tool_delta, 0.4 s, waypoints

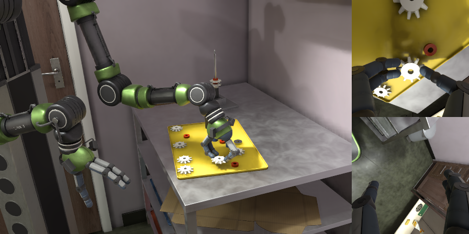R -227 532 770, 54 82 -18, 78 -57 -26, 126, tips 0 -75 146, 12 74 147, -12 74 147. L 106 607 1029, 0 100 0, 71 0 -71, 33, tips 0 25 129, 12 -25 130, -12 -24 130. Base. Camera 1435, -3 39 92, 100 7 0

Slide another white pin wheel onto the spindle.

R500500500500500500500i500500500m500500500 L592422402500500473485t500494498i500506498m500504499 B500500500
